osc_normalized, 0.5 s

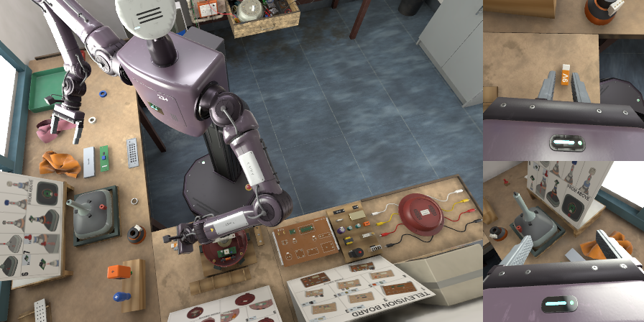R 347 -440 304, 82 7 -57, 9 -100 0, 110. L 465 155 85, 35 -41 -84, -77 -64 0, 27. Base. Camera 445 507 1255, -35 -24 -91, -51 86 -3

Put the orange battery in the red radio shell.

[-0.002, -0.001, 0.000, 0.000, 0.000, 0.000, -1.00, 0.021, -0.068, -0.145, 0.014, 0.012, -0.004, 0.52, 0.000, 0.000, 0.000]
